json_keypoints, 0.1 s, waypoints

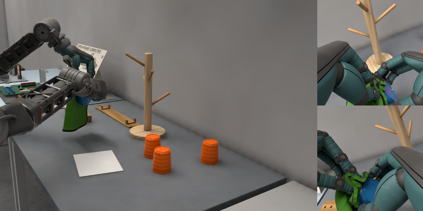R 452 -13 984, 4 88 -47, 100 -6 -3, 42, tips 14 17 124, 22 74 126, 3 75 126, -13 65 121. L 455 6 1019, -1 -34 -94, -100 6 -1, 2, tips 16 -33 125, 22 -51 126, 4 -49 126, -12 -47 122. Base. Camera 7 -1094 1262, 55 79 -27, 82 -56 2
{"right": {"points": [446.9, -118.2, 1040.4, 420.7, -10.7, 984.6, 482.8, -14.4, 983.1], "thumb": [14.5, 17.1, 124.1], "index": [22.1, 73.6, 125.7], "middle": [3.3, 74.9, 125.7], "ring": [-12.7, 64.6, 121.5]}, "left": {"points": [456.6, 46.9, 1131.5, 444.0, 6.8, 1018.5, 466.3, 5.5, 1018.7], "thumb": [15.9, -32.6, 124.6], "index": [21.9, -50.9, 125.9], "middle": [4.1, -48.9, 126.3], "ring": [-12.2, -46.9, 122.0]}, "base": [0.0, 0.0, 0.000]}

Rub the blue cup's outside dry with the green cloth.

{"right": {"points": [445.9, -119.7, 1041.8, 427.8, -14.2, 982.6, 474.4, -12.7, 990.0], "thumb": [16.8, 44.4, 117.2], "index": [21.0, 55.9, 121.6], "middle": [3.9, 64.2, 122.8], "ring": [-12.3, 61.9, 120.7]}, "left": {"points": [457.8, 46.7, 1129.8, 445.3, 6.0, 1017.2, 465.3, 5.1, 1017.1], "thumb": [21.0, -78.6, 99.4], "index": [17.1, -22.4, 109.7], "middle": [5.3, -33.7, 117.3], "ring": [-12.1, -46.7, 121.9]}}
